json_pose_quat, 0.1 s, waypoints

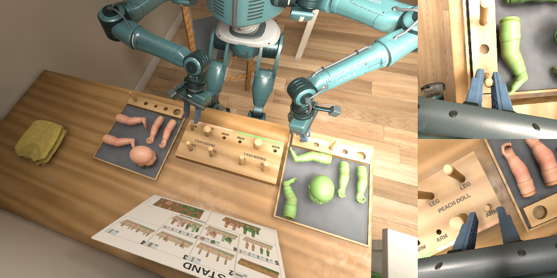R 479 -65 100, 35 -10 -93, -26 -97 1, 32. L 425 332 64, 10 35 -93, 97 -26 0, 13. Base. Camera 832 176 755, -39 -21 -90, -32 95 -8
{"right": {"position": [0.479, -0.065, 0.100], "rotation": [0.028, 0.974, -0.129, 0.184], "gripper": 0.032}, "left": {"position": [0.425, 0.332, 0.064], "rotation": [0.112, -0.780, -0.597, -0.149], "gripper": 0.013}, "base": [0.000, 0.000, 0.000]}

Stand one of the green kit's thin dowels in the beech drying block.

{"right": {"position": [0.480, -0.065, 0.099], "rotation": [0.029, 0.974, -0.129, 0.184]}, "left": {"position": [0.426, 0.331, 0.065], "rotation": [0.116, -0.780, -0.596, -0.149], "gripper": 0.000}}
